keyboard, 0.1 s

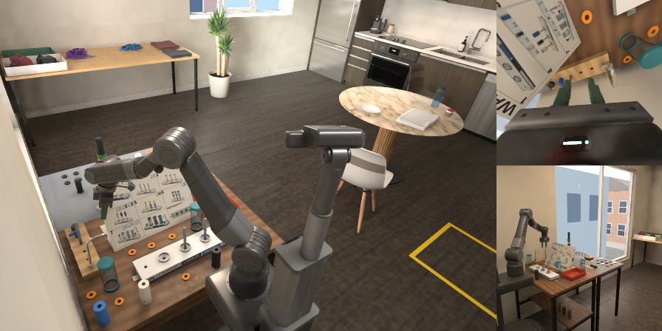R -511 916 951, -24 97 -9, 34 0 -94, 33. Base. Camera 1141, 4 56 83, 100 -8 0

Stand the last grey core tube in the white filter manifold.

> a28 r1 s1 e3 z3
